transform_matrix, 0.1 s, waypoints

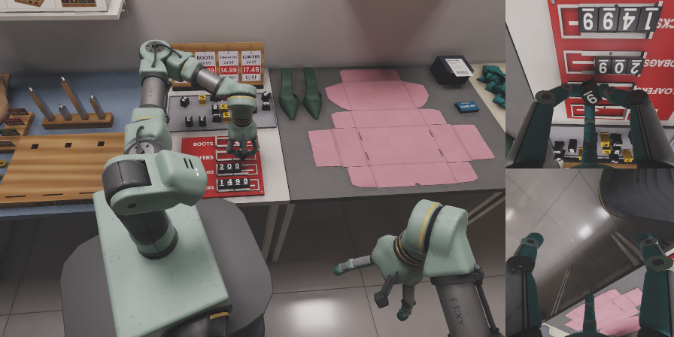R 413 -184 255, 0 0 -100, 0 100 0, 142, tips 0 -82 147, 71 41 147, -71 41 147. L 329 351 73, 2 0 -100, -98 -21 -2, 27, tips 0 22 146, 18 -10 147, -19 -11 146. Base. Camera 76 -242 915, 25 50 -83, 92 -39 4
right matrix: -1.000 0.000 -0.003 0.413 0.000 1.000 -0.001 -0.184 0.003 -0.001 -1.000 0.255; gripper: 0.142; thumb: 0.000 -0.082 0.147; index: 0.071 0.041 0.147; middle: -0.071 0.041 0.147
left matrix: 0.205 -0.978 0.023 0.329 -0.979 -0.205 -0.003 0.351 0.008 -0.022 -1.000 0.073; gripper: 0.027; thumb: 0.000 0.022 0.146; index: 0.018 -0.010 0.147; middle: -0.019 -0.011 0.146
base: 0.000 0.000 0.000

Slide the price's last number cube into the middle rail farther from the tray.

right matrix: -1.000 0.000 -0.001 0.412 0.000 1.000 0.001 -0.184 0.001 0.001 -1.000 0.255
left matrix: -0.236 -0.971 0.028 0.343 -0.972 0.236 -0.005 0.311 -0.001 -0.028 -1.000 0.073; gripper: 0.012; thumb: 0.000 0.015 0.143; index: 0.010 -0.006 0.143; middle: -0.010 -0.007 0.142
base: 0.000 0.000 -0.001
